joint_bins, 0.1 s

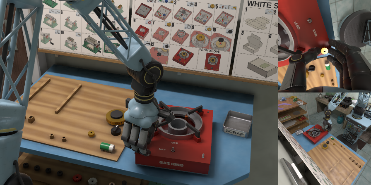R joints -10 27 -30 125 24 35 155, 560 -134 88, 0 1 -100, -98 21 1, 22, tips 0 -24 175, 30 20 178, 0 21 178, -30 19 178. Torso joints 473. Camera -261 -446 857, 78 31 -55, 37 -93 0

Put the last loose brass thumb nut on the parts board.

135 127 136 128 121 127 99 10 128 129 127 128 128 128 128 128 128 128 128 128 128
